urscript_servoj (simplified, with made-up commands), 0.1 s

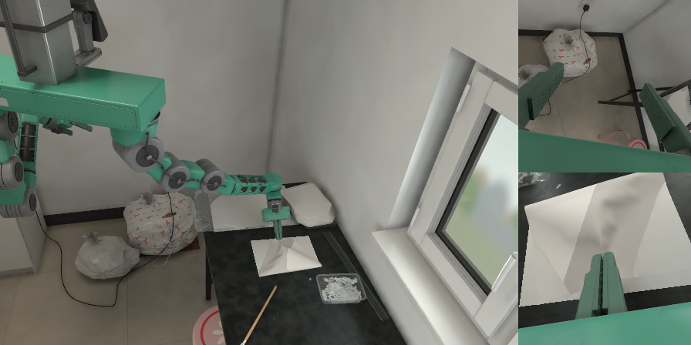R joints 40 35 13 18 99 114 86, 266 -679 29, -70 -31 -64, -40 91 0, 1. L joints 20 -21 21 124 67 -107 -152, 452 264 283, 66 -34 -67, -7 -92 39, 104. Torso joints 346. Base. Camera -948 -721 1264, 80 10 -59, 18 -98 8
right: servoj([0.7023, 0.6176, 0.2277, 0.3208, 1.7236, 1.9934, 1.5051])
right: rq_move(252)
left: servoj([0.3558, -0.3685, 0.3744, 2.1617, 1.1675, -1.8630, -2.6513])
left: rq_move(0)
set_torso([0.346])
set_base([0.000, 0.000, 0.0000])

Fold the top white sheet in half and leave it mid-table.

right: servoj([0.7036, 0.5916, 0.2627, 0.3309, 1.7201, 2.0106, 1.4862])
right: rq_move(255)
